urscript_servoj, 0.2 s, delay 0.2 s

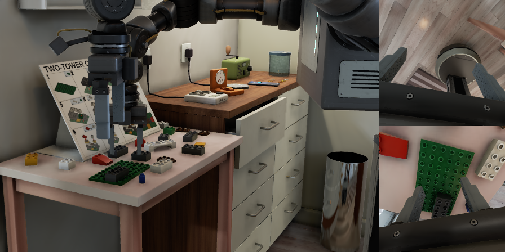R joints 93 10 -115 78 -67 8 61, 577 -117 62, 1 0 -100, -99 -13 -1, 60. L joints 122 39 -123 105 -72 20 152, 515 320 239, 0 0 -100, 0 -100 0, 110. Torso joints 719. Base. Camera 327 1155 441, 6 -97 -24, -100 -7 1
servoj([1.6294, 0.1671, -2.0090, 1.3562, -1.1628, 0.1369, 1.0726]) # right
rq_move(116) # right
servoj([2.1307, 0.6839, -2.1465, 1.8413, -1.2635, 0.3571, 2.6582]) # left
rq_move(0) # left
set_torso([0.719])
set_base([0.000, 0.000, 0.0000])

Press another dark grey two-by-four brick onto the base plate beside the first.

servoj([1.7025, 0.3117, -2.1762, 1.3625, -1.0368, 0.2329, 0.2458]) # right
rq_move(71) # right
set_base([0.000, 0.000, 0.0003])
